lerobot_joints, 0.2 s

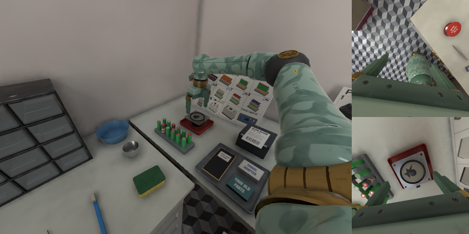R joints -35 117 36 73 140 -95 37, 528 -543 930, 1 0 -100, -15 -99 0, 110. L joints 64 136 -56 136 138 -87 64, 238 479 958, 1 0 -100, 57 -82 1, 110. Torso joints 214. Base. Head -44 34. Camera 186 -62 1265, 60 -57 -56, -69 -72 0
{"right_j1.pos": -34.7, "right_j2.pos": 116.9, "right_j3.pos": 35.6, "right_j4.pos": 72.8, "right_j5.pos": 140.4, "right_j6.pos": -95.4, "right_j7.pos": 36.7, "right_grip.pos": 100, "left_j1.pos": 63.9, "left_j2.pos": 136.4, "left_j3.pos": -55.8, "left_j4.pos": 135.5, "left_j5.pos": 138.3, "left_j6.pos": -86.7, "left_j7.pos": 64.2, "left_grip.pos": 100, "t1.pos": 213.5, "forward.pos": 0.0, "left.pos": 0.0, "turn_left.pos": 0.0, "pan.pos": -43.9, "tilt.pos": 34.0}

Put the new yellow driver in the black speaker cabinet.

{"right_j1.pos": -31.0, "right_j2.pos": 122.0, "right_j3.pos": 31.4, "right_j4.pos": 75.1, "right_j5.pos": 144.8, "right_j6.pos": -94.4, "right_j7.pos": 57.9, "right_grip.pos": 100, "left_j1.pos": 63.9, "left_j2.pos": 136.4, "left_j3.pos": -55.7, "left_j4.pos": 135.5, "left_j5.pos": 138.4, "left_j6.pos": -86.7, "left_j7.pos": 64.2, "left_grip.pos": 100, "t1.pos": 213.5, "forward.pos": 0.1, "left.pos": 0.1, "turn_left.pos": 0.0, "pan.pos": -43.9, "tilt.pos": 34.0}
